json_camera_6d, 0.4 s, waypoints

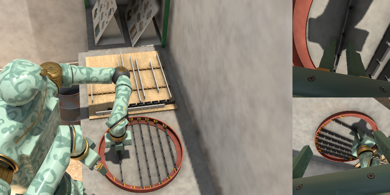R -186 213 971, 11 48 87, -80 -48 36, 110. L -123 243 1318, -3 68 73, 99 -10 14, 20. Base. Camera 1176, 3 -68 -74
{"right": {"position": [-0.186, 0.213, 0.971], "rotation": [-0.591, 0.737, -0.330, -0.800, -0.479, 0.361], "gripper": 0.110}, "left": {"position": [-0.123, 0.243, 1.318], "rotation": [-0.165, -0.726, 0.668, 0.986, -0.097, 0.138], "gripper": 0.020}, "base": [0.000, 0.000, 0.000]}

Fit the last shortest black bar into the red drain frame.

{"right": {"position": [-0.186, 0.213, 0.971], "rotation": [-0.590, 0.737, -0.329, -0.800, -0.480, 0.361], "gripper": 0.110}, "left": {"position": [-0.116, 0.203, 1.297], "rotation": [-0.216, -0.719, 0.661, 0.976, -0.136, 0.171], "gripper": 0.020}, "base": [0.000, 0.000, 0.000]}
